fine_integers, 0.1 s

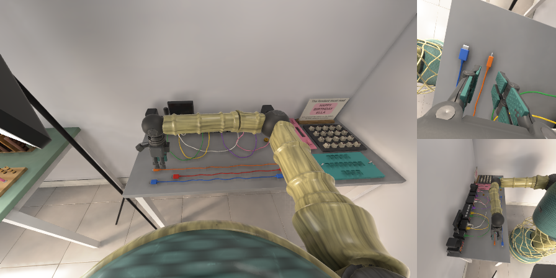R 556 209 70, -1 12 -99, 100 1 0, 34. Base. Camera 132 -4 643, 71 -3 -71, -5 -100 0
55643,20902,7016,-21433,-21690,-1276,3423,0,0,0

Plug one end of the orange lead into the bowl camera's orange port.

55375,21201,6700,-21451,-21638,-1300,3424,18,0,7
